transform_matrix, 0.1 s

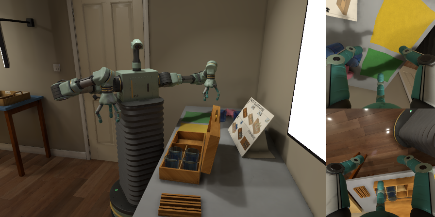R 400 -298 259, 1 0 -100, -17 99 0, 86, tips 0 -51 146, 44 25 146, -44 26 146. L 233 507 240, 0 -1 -100, 23 -97 1, 93, tips 0 55 147, 47 -27 146, -47 -27 146. Base. Camera 1571 -531 670, -86 41 -29, 43 90 -1
right matrix: -0.986 -0.167 0.006 0.400 -0.167 0.986 0.001 -0.298 -0.006 0.000 -1.000 0.259; gripper: 0.086; thumb: 0.000 -0.051 0.146; index: 0.044 0.025 0.146; middle: -0.044 0.026 0.146
left matrix: 0.974 0.227 0.003 0.233 0.227 -0.974 -0.012 0.507 0.001 0.012 -1.000 0.240; gripper: 0.093; thumb: 0.000 0.055 0.147; index: 0.047 -0.027 0.146; middle: -0.047 -0.027 0.146
base: 0.000 0.000 0.000

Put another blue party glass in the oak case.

right index: 0.045 0.025 0.147; middle: -0.045 0.026 0.146
left matrix: 0.953 0.303 0.002 0.205 0.303 -0.953 0.000 0.558 0.002 0.000 -1.000 0.218; gripper: 0.094; index: 0.047 -0.028 0.146; middle: -0.047 -0.028 0.146
